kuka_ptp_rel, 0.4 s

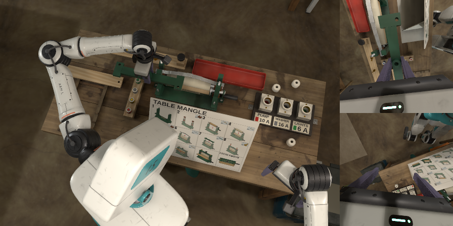R joints 128 60 -97 103 -65 110 -133, 394 -309 1150, 0 0 -100, 0 100 0, 128. L joints 112 66 -98 111 -77 98 -14, 404 319 1031, -1 0 -100, -87 -50 1, 32. Torso joints 370. Base. Camera 94 -146 2214, 21 24 -95, 70 -71 -3

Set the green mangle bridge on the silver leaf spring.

R: PTP_REL {A1 0.11, A2 -0.12, A3 0.06, A4 -0.16, A5 0.10, A6 0.15, A7 0.01}
L: PTP_REL {A1 0.81, A2 -18.13, A3 -1.01, A4 -18.72, A5 2.77, A6 -0.70, A7 -1.05}
L: GRIP(0.0)
SET_torso({t1 -1.3})
